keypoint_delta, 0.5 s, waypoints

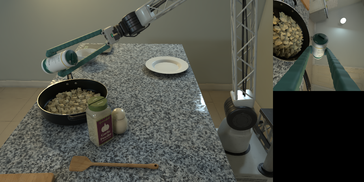R -372 425 977, -87 35 -34, -41 -90 11, 75. Camera 608, 0 51 86, 100 0 0

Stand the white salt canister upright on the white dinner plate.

R628494554477479523498535598
